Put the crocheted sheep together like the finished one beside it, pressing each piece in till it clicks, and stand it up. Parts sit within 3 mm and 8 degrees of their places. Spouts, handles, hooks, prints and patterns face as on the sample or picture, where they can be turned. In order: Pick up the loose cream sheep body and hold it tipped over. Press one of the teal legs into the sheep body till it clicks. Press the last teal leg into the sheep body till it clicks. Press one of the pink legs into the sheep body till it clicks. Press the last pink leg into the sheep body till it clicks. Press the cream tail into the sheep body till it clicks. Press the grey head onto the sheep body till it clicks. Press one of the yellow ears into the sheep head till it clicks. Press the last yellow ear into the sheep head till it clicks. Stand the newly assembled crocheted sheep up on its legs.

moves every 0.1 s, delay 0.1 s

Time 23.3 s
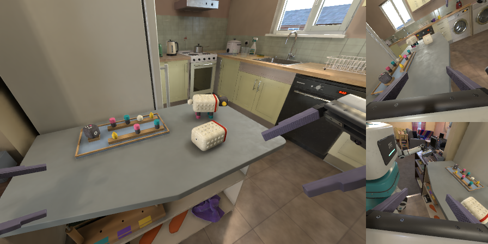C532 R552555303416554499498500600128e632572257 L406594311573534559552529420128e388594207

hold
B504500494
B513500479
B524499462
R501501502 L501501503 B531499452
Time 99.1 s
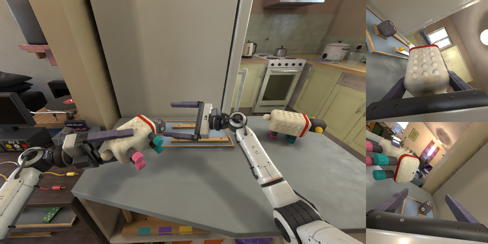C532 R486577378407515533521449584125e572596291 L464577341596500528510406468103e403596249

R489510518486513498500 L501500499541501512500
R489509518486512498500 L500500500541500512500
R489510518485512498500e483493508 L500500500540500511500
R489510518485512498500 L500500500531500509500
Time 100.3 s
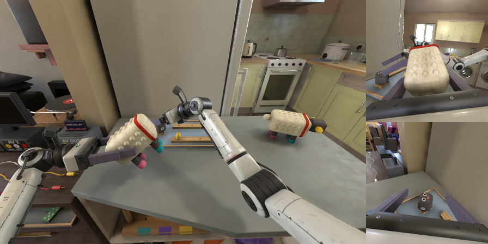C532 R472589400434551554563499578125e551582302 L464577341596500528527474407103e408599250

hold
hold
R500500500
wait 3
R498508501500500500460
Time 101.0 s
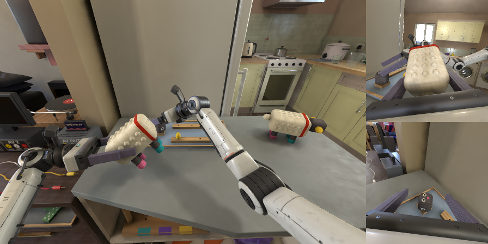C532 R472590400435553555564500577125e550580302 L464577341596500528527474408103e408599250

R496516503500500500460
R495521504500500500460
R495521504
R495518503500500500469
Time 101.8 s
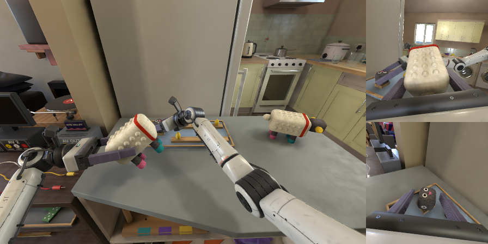C532 R469602403435553554564500577085e548581301 L464577341596500528527474408103e408599250

hold
hold
R500500500
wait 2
R500500500500500500460
R500500500500500500460
R500500500500500500460
hold
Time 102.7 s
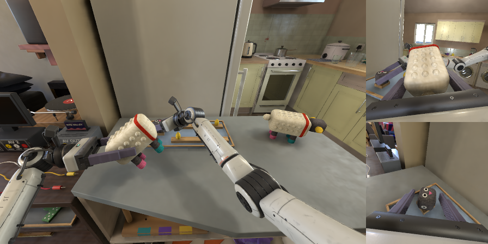C532 R469602403435553555564500577081e548581301 L464577341596500528527474408103e408599250

hold
R500500500500500500460
R500500500500500500490
R500500500500500500490
R500500500500500500490
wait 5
R500491500
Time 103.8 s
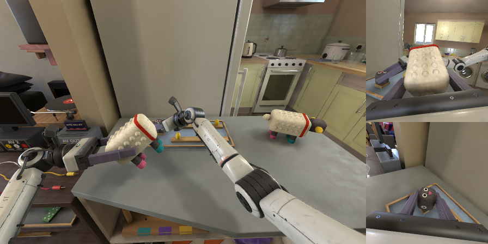C532 R469602403435553555564500577052e548581301 L464577341596500528527474408103e408599250

R500482499500501501500
R502476495498502503500e499500500
R504474490495504505500
R506474485492507507500
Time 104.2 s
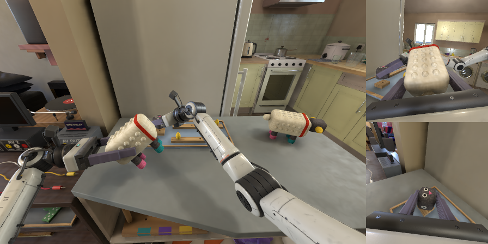C532 R469594401434552555566504575052e548581301 L464577341596500528527474408103e408599250

R509476481490508509500
R509476480489509511500
R509477480489509511500
R508476479489509510500
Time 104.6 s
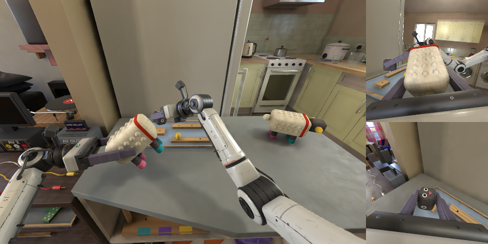C532 R473583393434551556573524564052e549585299 L464577341596500528527474408103e408599250

R509476479489509510500
R509476479489509510500e506503499
R508477480489508510500
R508477480489508510500e502500500
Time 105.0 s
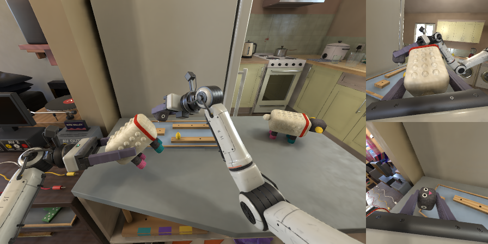C532 R477572384435550557576545547052e550588297 L464577341596500528527474408103e408599250

R508476480489509511500e506499502
R509476480490509510500e504498502
R509476479490509510500e504497503
R508476479489509511500e505495505
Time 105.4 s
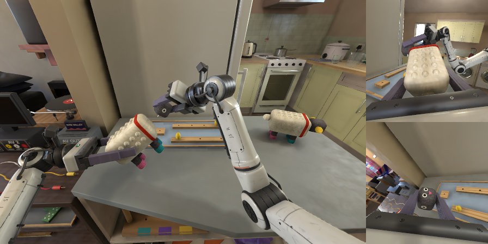C532 R481561375435549558572563528052e552588298 L464577341596500528527474408103e408599250

R509477480489509510500e507492507
R509478481489508510500e511489508
R507480483491507509500e514488509
R506486488493505506500e512491507
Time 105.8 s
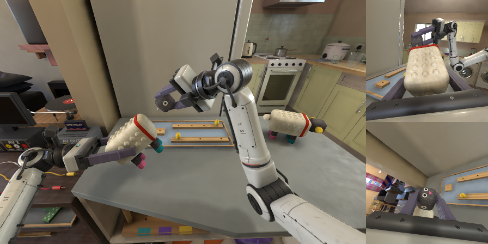C532 R485551366435548559564577508052e555585301 L464577341596500528527474407103e408599250

R503492492496503504500e508493505
R501496496498502502500e507495503
R501498499499501501500e506497502
Re504497502
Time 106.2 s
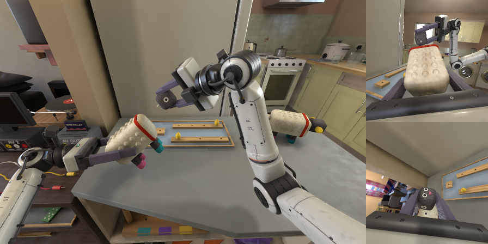C532 R486548363436548560560580500052e560582303 L464577341596500528527474408103e408599250

R500500500
hold
hold
hold
R496505495
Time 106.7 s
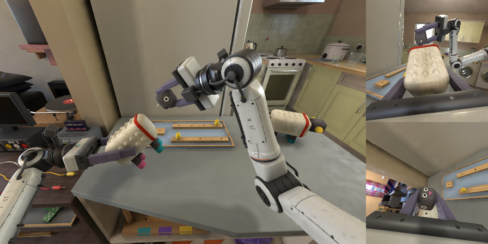C532 R487548363435548559560580500052e561581303 L464577341596500528527474408103e408599250

R491511490
R487515487499500500500
R486517487
R488514489
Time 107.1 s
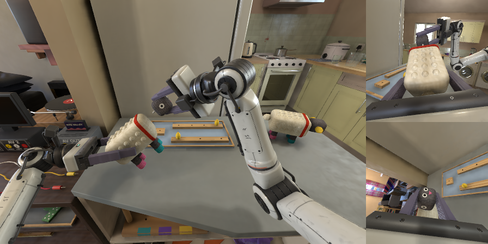C532 R482553359435549559560580499052e560584301 L464577341596500528527474408103e408599250

R490509493
R492506496
R493506496
R492506495
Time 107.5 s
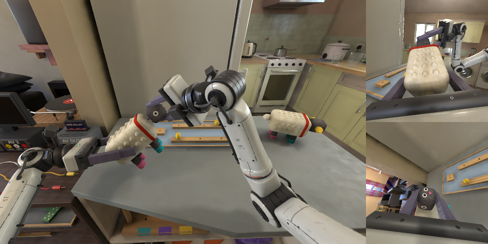C532 R478557356435549559560580499052e558587299 L464577341596500529528473408103e408599250

R491506496
R490506496
R489507495
R491506495
